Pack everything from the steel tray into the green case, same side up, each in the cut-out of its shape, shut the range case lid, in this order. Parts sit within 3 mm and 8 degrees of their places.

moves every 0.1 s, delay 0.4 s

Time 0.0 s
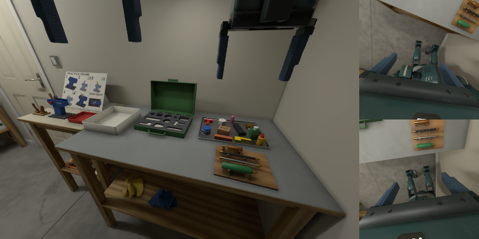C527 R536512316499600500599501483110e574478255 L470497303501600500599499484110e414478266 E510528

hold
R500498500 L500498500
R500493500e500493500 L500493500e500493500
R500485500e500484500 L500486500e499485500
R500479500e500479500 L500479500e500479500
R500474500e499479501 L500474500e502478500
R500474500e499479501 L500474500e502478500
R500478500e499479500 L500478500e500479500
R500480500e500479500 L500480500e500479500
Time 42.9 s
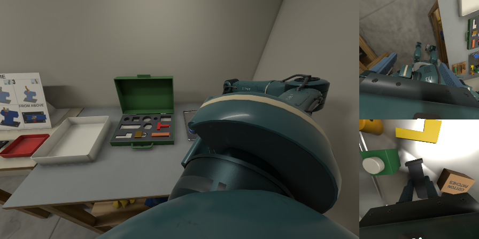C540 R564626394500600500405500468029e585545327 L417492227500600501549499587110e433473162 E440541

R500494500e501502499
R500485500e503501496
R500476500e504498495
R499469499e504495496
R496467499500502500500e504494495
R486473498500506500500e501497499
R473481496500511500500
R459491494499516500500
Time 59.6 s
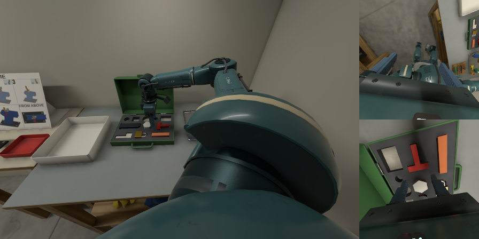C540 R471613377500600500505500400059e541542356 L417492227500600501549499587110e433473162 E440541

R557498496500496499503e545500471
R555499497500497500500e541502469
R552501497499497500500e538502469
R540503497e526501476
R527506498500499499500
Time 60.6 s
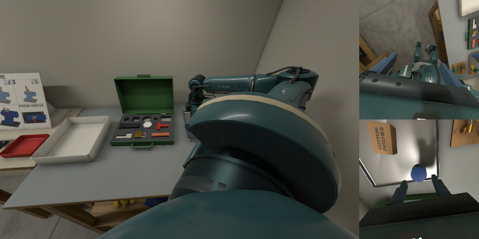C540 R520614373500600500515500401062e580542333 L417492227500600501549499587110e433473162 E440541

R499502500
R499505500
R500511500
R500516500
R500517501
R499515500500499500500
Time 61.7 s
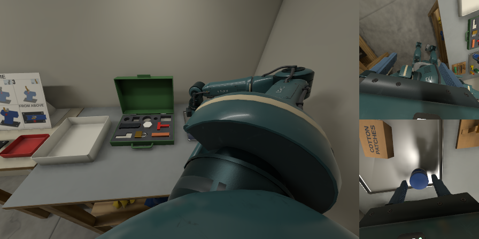C540 R520622373500600500515500401062e578541335 L417492227500600501549499587110e433473161 E440541

hold
hold
hold
hold
hold
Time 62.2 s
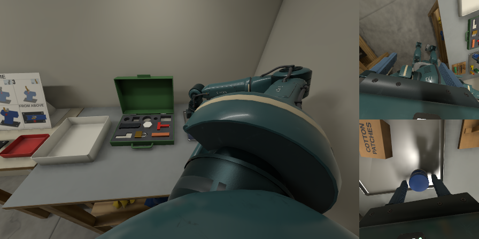C540 R520623373500600500515500401053e578541335 L417492227500600501549499587110e433473162 E440541

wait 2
R500498500
R500494500
R498487501500499500500
R494481502500497500500
R484479504500490500500
R473481507500483500500
R462485511500477500500
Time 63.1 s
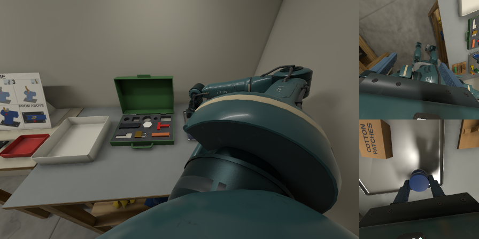C540 R520622373500600500516500401047e578541335 L417492227500600501549499587110e433473161 E440541

R456488513500473500500
R454491513500472500500
R454493513501471500500
R453495514501471500500
R453497513500471500500
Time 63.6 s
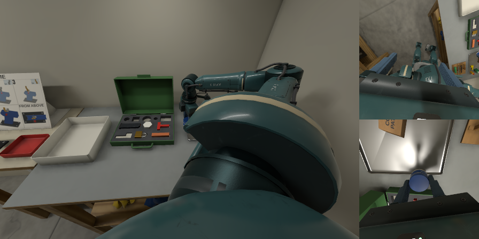C540 R507612377500600500542500409047e568541343 L417492227500600501549499587110e433473162 E440541

R453498513500472500500e456499517
R453498514501471500500e454498515
R454498514501471500500e454497511
R455499513501472500500
R456502512500473501500
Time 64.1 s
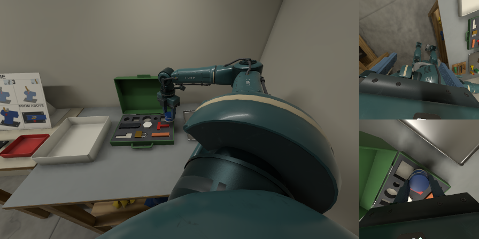C540 R482610384500600499582499443047e546542354 L417492227500600501549499587110e433473161 E440541

R462505511500476500500
R474509508501483500500
R485511504501491500500
R495510502
R499506501500499501500
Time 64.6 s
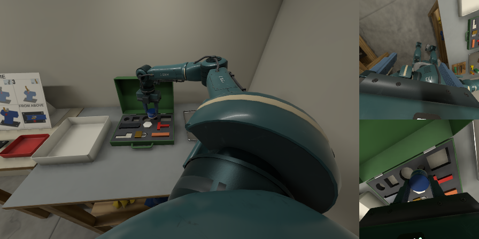C540 R459610391500600499599500490047e521542358 L417492227500600501549499587110e433473162 E440541

R500502500
hold
hold
hold
R501501500
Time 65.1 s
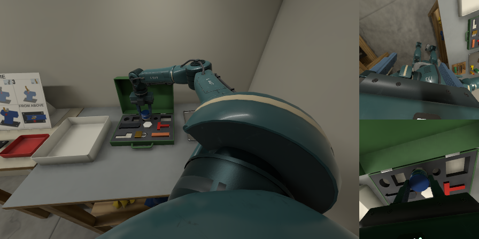C540 R453614393500600500600500502047e517544357 L417492227500600501549499587110e433473162 E440541

R501503499
R500505499
R500506499
R500506499
R500505500
R500505500
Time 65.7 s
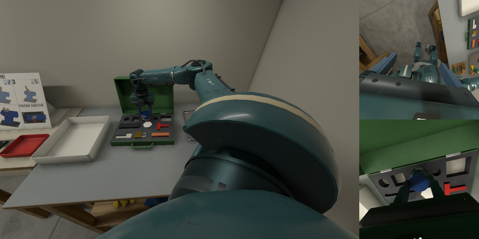C540 R453615393500600500600500502047e517544357 L417492227500600501549499587110e433473162 E440541

R500506500
R500506500
R500505500
R500505500
R500505500
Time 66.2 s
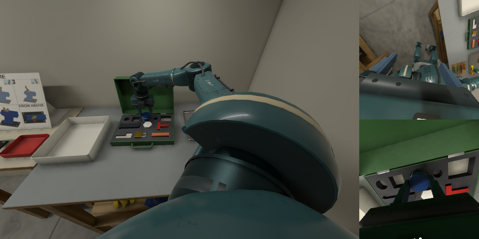C540 R453619393500600500600500502047e516545357 L417492227500600501549499587110e433473162 E440541

R500504500
R500502500
hold
hold
R500500500500500500510
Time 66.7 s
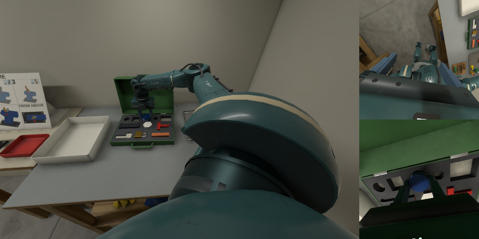C540 R453621393500600500600500502047e516546357 L417492227500600501549499587110e433473162 E440541

R500500500500500500507
hold
hold
hold
hold
R500498500
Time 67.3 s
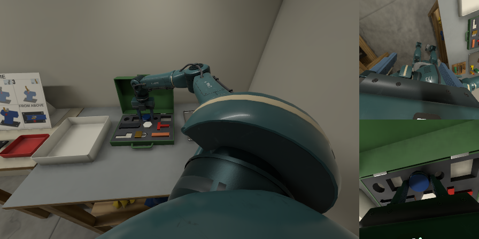C540 R453621393500600500600500502054e516546357 L417492227500600501549499587110e433473162 E440541

R500495500
R501487500
R505481500
R515480500500501500500
R527484500500502500507
R540491501500503499500
R549497501500503499510
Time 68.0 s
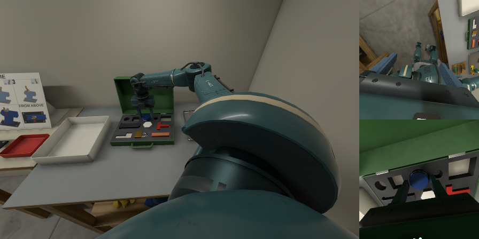C540 R454617393500600500600500502054e518544357 L417492227500600501549499587110e433473162 E440541

R553500500500503500500
R553500500499504500505
R554500500499504500500
R554500500500503500500
R554500500500503500500
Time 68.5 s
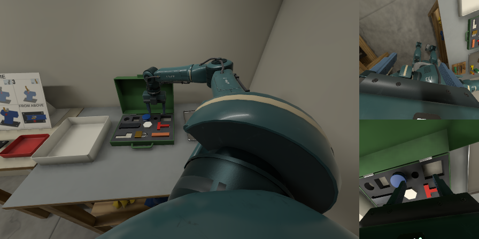C540 R475612393500600501600500498069e538542356 L417492227500600501549499587110e433473162 E440541

R554500500500504500500
R553500500500504499500
R554500501500503499500e534502478 Le500500500
R553501501499503500500
R553501500499504500500
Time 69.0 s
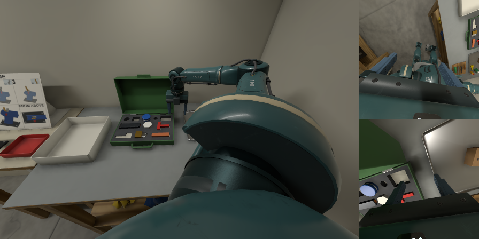C540 R503612392499600500600501491074e561541348 L417492227500600501549499587110e433473162 E440541

R553501500500504499500
R549501500500503500500
R536504501500502500500
R524507501e507503491
R511506500
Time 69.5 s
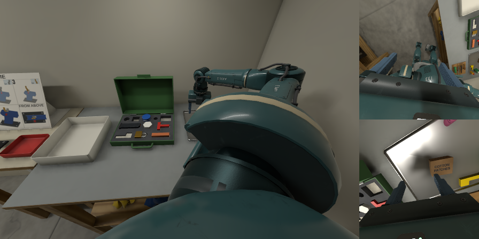C540 R532612392500600500599500484074e577541336 L417492227500600501549499587110e433473162 E440541

R504503500
hold
hold
hold
R500503500
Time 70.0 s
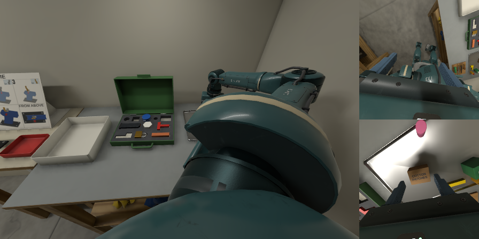C540 R543614392500600500598500483074e582542331 L417492227500600501549499587110e433473162 E440541

R500506500
R500511500
R500515500
R500516500
R499514500
R499510501
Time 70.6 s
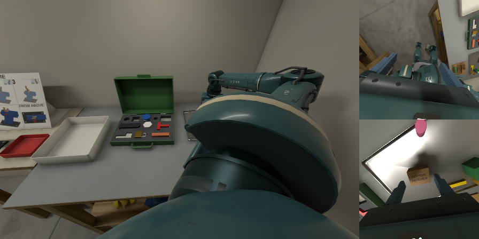C540 R543617392500600500598500483074e581542332 L417492227500600501549499587110e433473162 E440541

R500506500
hold
hold
R500500500500501500481
hold
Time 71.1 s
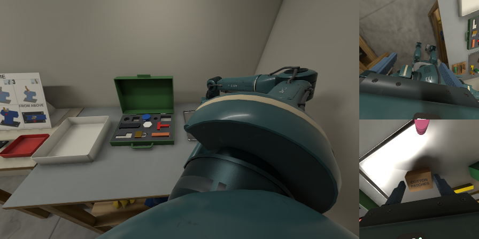C540 R543623392500600500598500483074e580542333 L417492227500600501549499587110e433473162 E440541

R500500500500500500500
hold
hold
hold
R500498500
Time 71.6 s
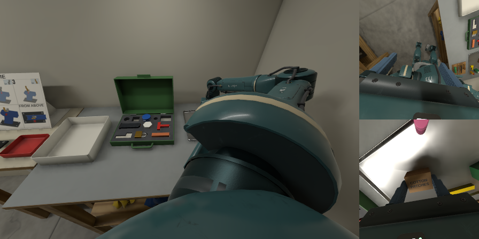C540 R543623392500600500598500482059e580542333 L417492227500600501549499587110e433473162 E440541

R499495500
R494489500500499500500
R486484501
R471484500500497500500
R457486500500496500500e484503515
R449489501500495500500
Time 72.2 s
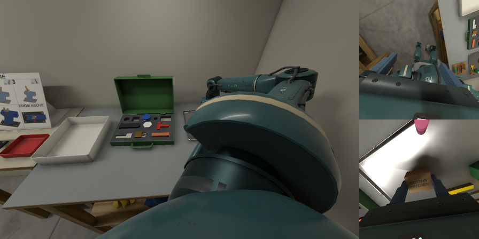C540 R542621392500600500598500483058e580541333 L417492227500600501549499587110e433473162 E440541

R445490501500495500500
R445492500500495500500
R444492500500495500500
R444493501500495501500
R445495501500495501500
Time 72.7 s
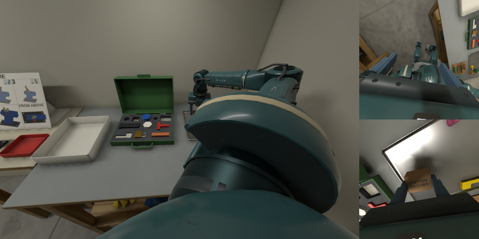C540 R520614393500600500599500489058e571541341 L417492227500600501549499587110e433473162 E440541

R448497501500495500500
R451499500500495500500
R465504500500496500500e470499511
R479508500e480498507
R491508501
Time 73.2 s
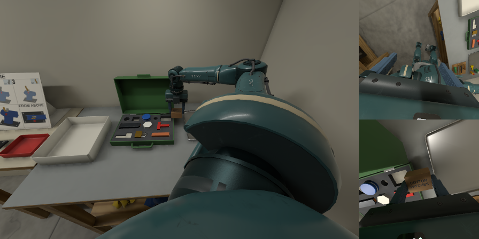C540 R491611393500600500600500499058e551542352 L417492227500600501549499587110e433473162 E440541

R497505500
R500503500
hold
hold
hold
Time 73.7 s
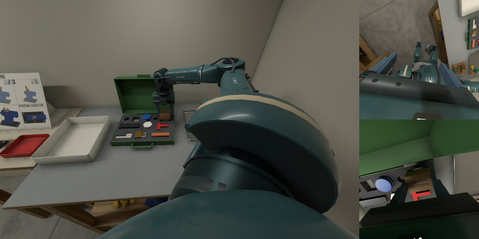C540 R480614394500600500600500502058e542542355 L417492227500600501549499587110e433473162 E440541

R500501500
R500503499
R500504499
R500505499
R500506500
R500506500
R500506500
